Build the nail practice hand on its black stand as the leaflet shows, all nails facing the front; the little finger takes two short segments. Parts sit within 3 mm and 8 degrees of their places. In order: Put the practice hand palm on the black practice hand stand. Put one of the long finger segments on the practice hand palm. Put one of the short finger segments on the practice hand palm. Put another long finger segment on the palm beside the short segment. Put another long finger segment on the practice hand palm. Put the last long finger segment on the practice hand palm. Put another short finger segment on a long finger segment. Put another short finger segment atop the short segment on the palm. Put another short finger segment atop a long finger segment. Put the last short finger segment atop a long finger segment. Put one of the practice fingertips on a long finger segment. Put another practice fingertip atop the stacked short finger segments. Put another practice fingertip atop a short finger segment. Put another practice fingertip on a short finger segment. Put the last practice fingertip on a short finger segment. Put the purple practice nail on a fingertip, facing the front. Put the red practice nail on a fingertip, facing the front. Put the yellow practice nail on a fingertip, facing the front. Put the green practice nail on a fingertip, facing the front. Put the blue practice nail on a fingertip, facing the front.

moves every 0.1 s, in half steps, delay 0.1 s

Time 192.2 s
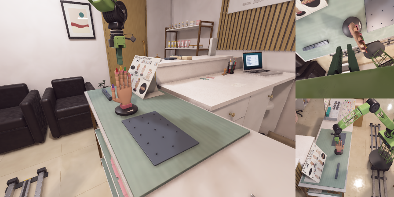C522 R463526438500600500538500408015e411411349

R447556567500558500500
R447556567500560500500
R448556568502562499500
R449556567502562499500
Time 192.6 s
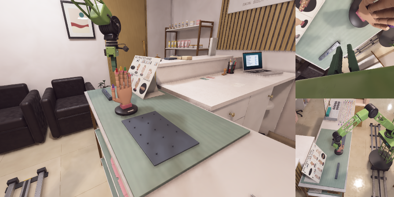C522 R451538453500600500497500400015e407421361

R448554566500562500500
R448556566500562500500
R448556568502560499500
R447554567502556499500
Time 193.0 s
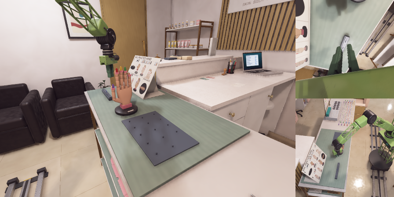C522 R439552469500600499447500415015e401435376

R450556564501554502500
R453558562501546502500
R457554557500538500500
R463548545502528499500
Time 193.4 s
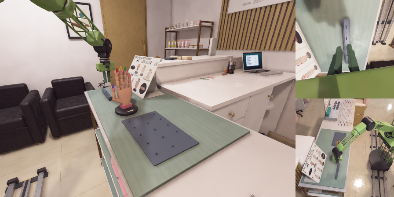C522 R430562481500600500422499438015e397445385

R474544533502520499500
R485534518500512500500
R492526510
R496512505
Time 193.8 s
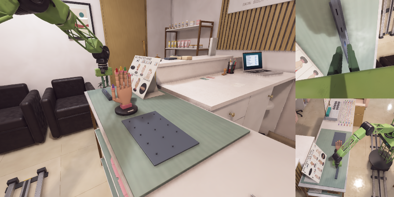C522 R424572489500600499413500451015e394455391

hold
hold
hold
R502516499
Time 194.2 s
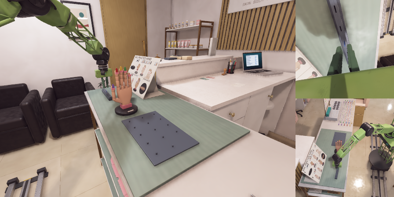C522 R423573490500600500413500451015e394456392

R500530497
R502532499
R500520500
R500510500
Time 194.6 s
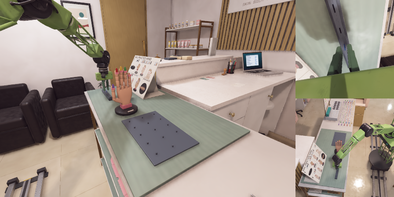C522 R423579489500600500413500451015e395458393

hold
R500500500
R500500500500500500484
hold
hold
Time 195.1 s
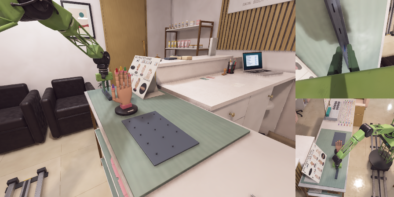C522 R423580489500600500413500451009e395459393

hold
hold
hold
R500500500
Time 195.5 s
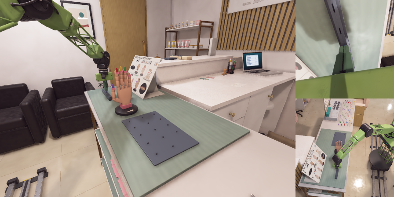C522 R423580489500600500413500451000e395459393

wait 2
R500478500
R505454497500496500500
R526434484500484500500
R548434471500472500500
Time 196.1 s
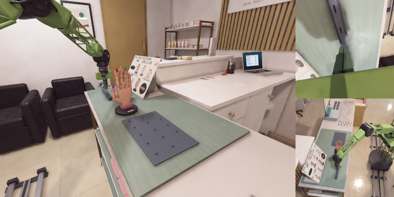C522 R424573489500600500414500449000e395454391

R567438460501460502500
R574442456500454500500
R577448453500448500500
R574450453498444501500
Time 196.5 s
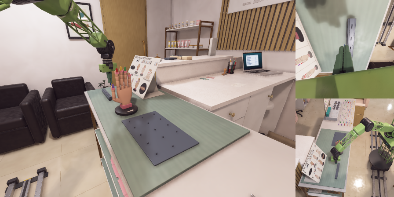C522 R439560480500600500434500425000e404444382

R574448448500440500500
R571450445500438500500
R567450438499436498500
R562450435499436498500
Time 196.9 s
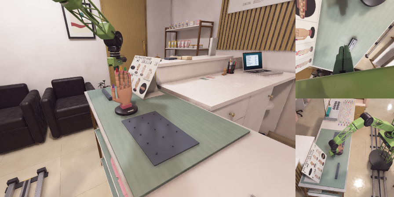C522 R452550470500600500468500405000e410438375

R553448429500436500500
R550446426500438500500
R545448422498442501500
R541452420498446501500
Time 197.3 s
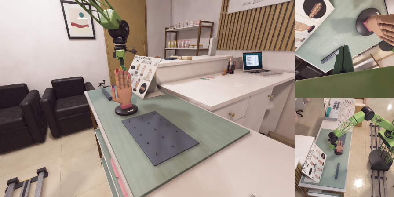C522 R465539455500600501515501401000e415426363

R537454420500452500500
R535458424499460498500
R530470435499470498500
R525484446498478501500
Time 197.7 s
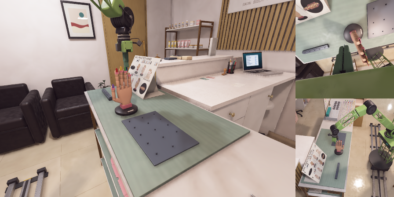C522 R474528436500600500552500414000e418414347

R518496463498488501500
R511508478
hold
hold
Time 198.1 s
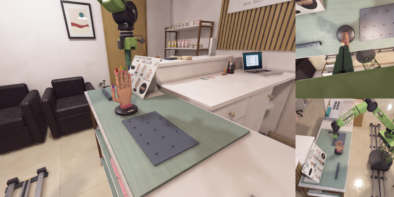C522 R477528429500600500558500419000e419412344

hold
R500504500
R500508500
R500510500
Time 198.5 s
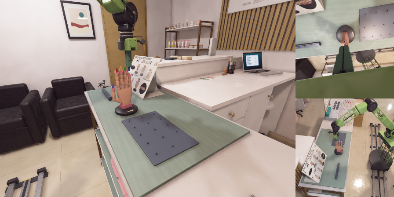C522 R477529429500600500558500418000e419412345

R498510501
R498510501
R500510500
R500512500
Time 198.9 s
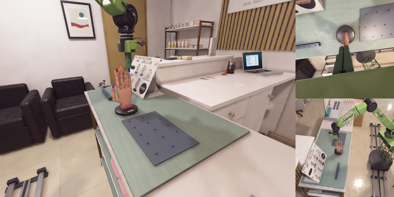C522 R477531429500600500558500418000e420413345

R500512500
R500510500
R500508500
R500510500
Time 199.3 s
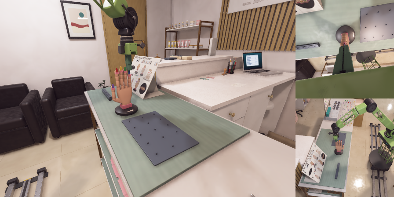C522 R477533429500600500558500418000e420414346

R500510500
R500508500
hold
hold
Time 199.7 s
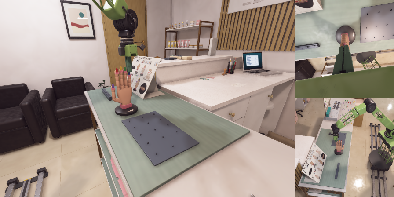C522 R477535429500600500558500418000e421414346

hold
R500500500502500499510
R500500500502500499503
R499492498500500500509
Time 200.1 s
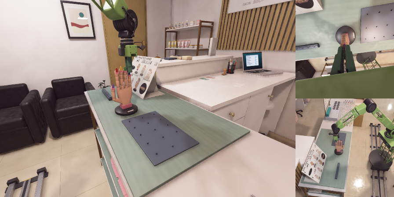C522 R477535429500600500558500418016e420414346

R500480500
R500476500
hold
hold
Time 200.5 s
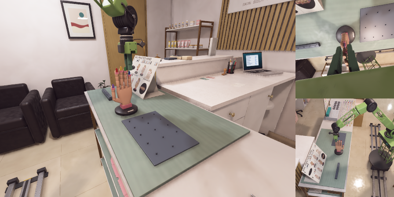C522 R477531429500600500558500418015e420413345

hold
hold
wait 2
R500476500
R499448498
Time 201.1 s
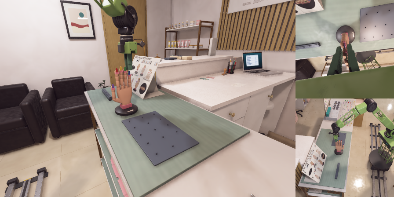C522 R477532429500600500558500418015e420413345

R491422487
R480416475500500500534
R461432452
R445458429
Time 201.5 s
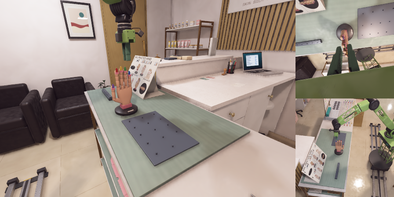C522 R475517426500600500558500418019e415406339

R436478416
R433488415
R434494417
R438494422
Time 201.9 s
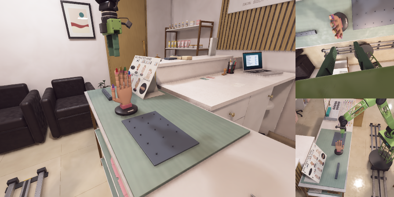C522 R462511410501600501558500418049e405392325

R447494432
R458496444
R470498460
R480498475
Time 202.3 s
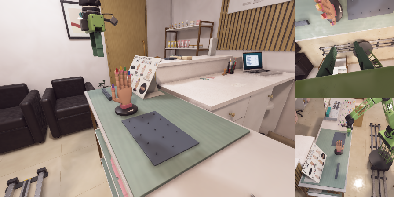C522 R449510394501600501558500418049e395383312

R491500487
hold
hold
hold
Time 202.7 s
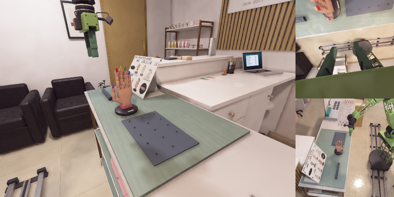C522 R447510391500600500558500418049e394382311

hold
hold
hold
hold
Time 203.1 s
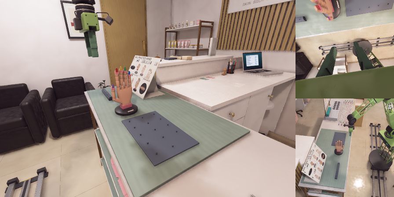C522 R447510391500600500558500418049e394382311

hold
hold
hold
hold
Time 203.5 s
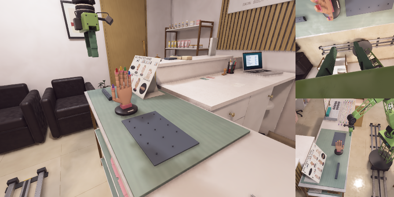C522 R447510391500600500558500418049e395382311

done
